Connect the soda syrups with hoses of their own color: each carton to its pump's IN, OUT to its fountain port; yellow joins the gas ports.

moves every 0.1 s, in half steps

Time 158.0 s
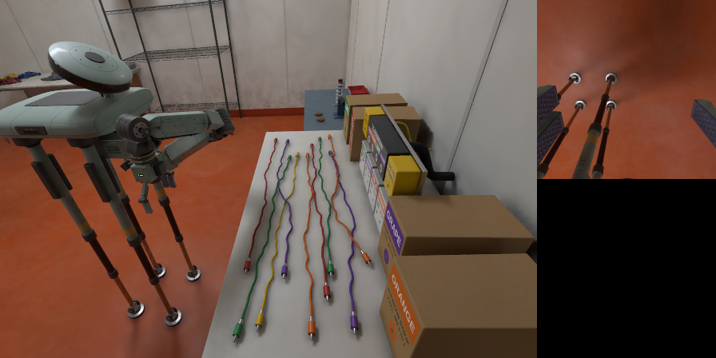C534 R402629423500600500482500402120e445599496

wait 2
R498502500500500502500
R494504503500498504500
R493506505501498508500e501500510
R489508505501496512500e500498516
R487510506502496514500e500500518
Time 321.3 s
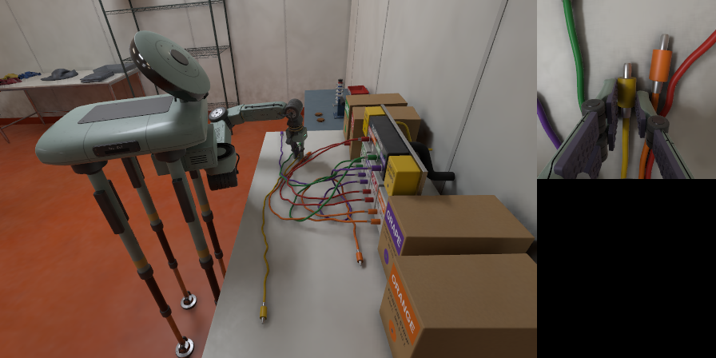C534 R524664542510598515584500446016e434621561

hold
hold
hold
R500498500500502500500
R500480500500506500500
R500460500500514500500
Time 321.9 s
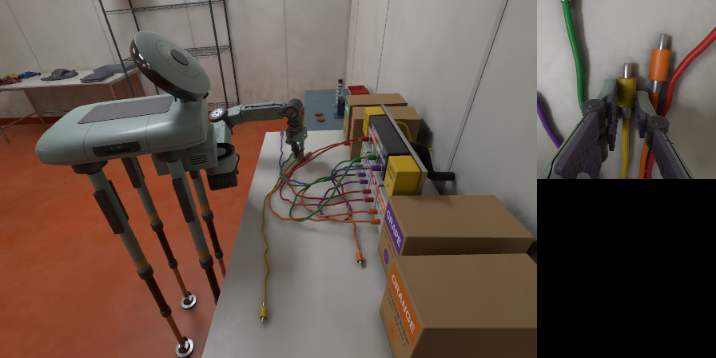C534 R524663542510598515583500445016e434620561

R504448498500524500500
R506448495500532500500
R509450493500536500500
R513448490500538500500e512482497
R518448486500538500500e511458489
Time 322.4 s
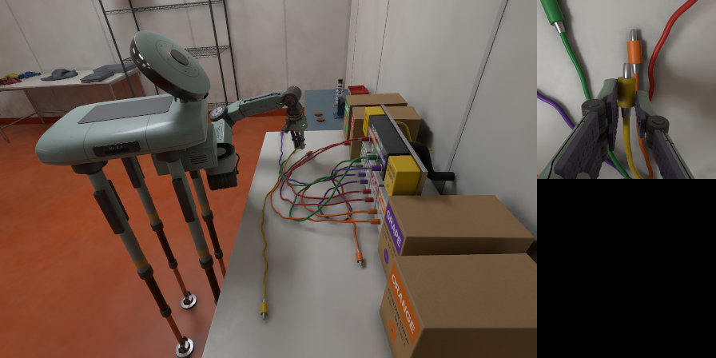C534 R526649541514598512565500424016e435618560

R522448483500538500500e515454486
R528446479500538500500e527466489
R533448474500538500500e540482495
R541450467500540500500e552482494
R546454464500538500500
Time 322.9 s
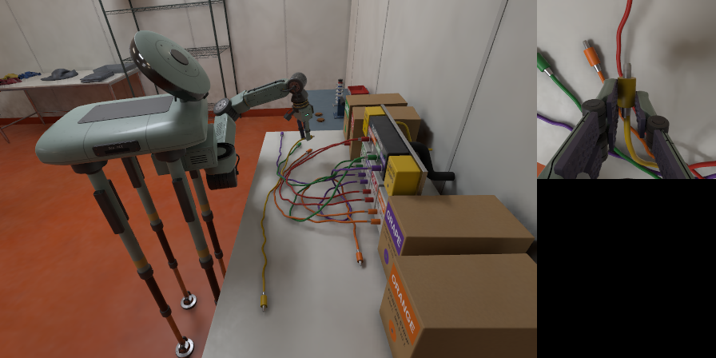C534 R533636535517598506535500406016e444609558

R554456458500538500500
R563454450500538500500
R570456444500536500500
R578454439500534500500e591472467
R581454436500530498500e590468459
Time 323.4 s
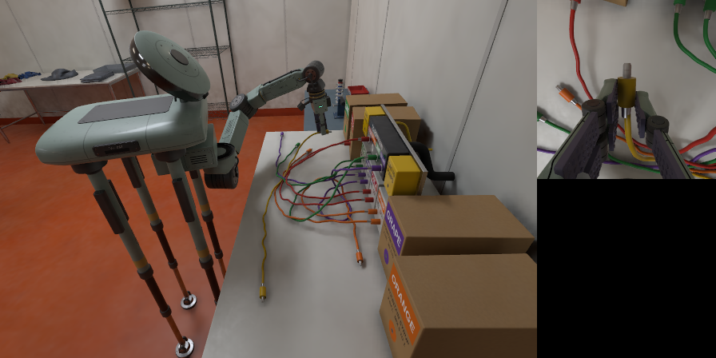C534 R550624522517599500503500400016e465604552

R579456439500522498500e593480455
R582462442500516498500
R583472448502510498500
R571486466502506498500
R552500480
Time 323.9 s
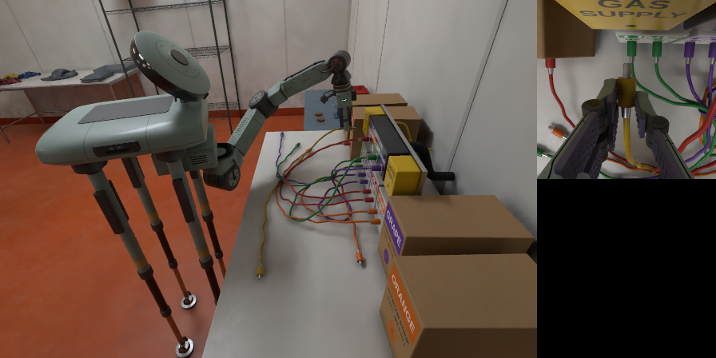C534 R570616508517598498489500401016e487599540

R530504495
R510502499
hold
hold
R508500501
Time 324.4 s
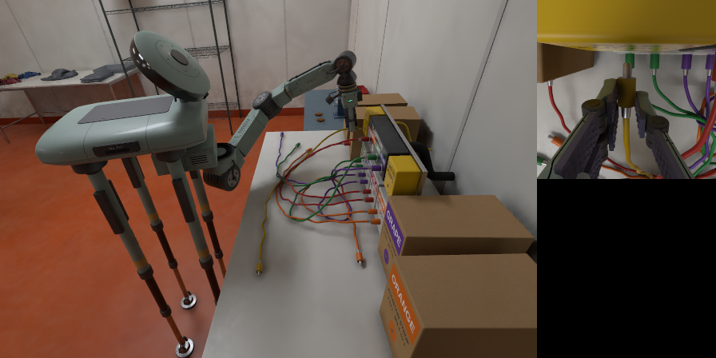C534 R574616507518598498489500401016e490600538

R516500500
R524502497
R526502495500500498500
R526500495500500496500
R526500495499500494500
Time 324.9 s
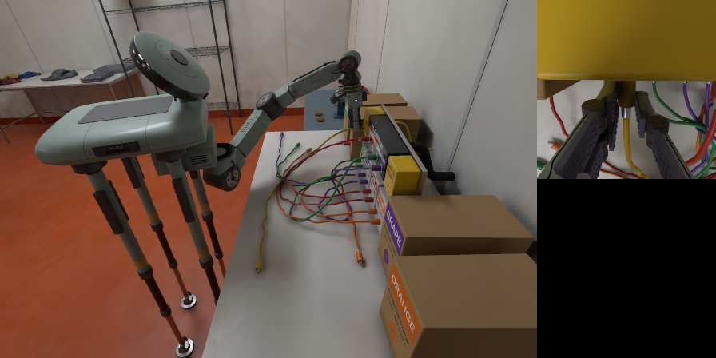C534 R578616507518598498489500401016e493600535

R531500492499500492500e509496491
R535502490499500488500
R537502490
R533502490
hold
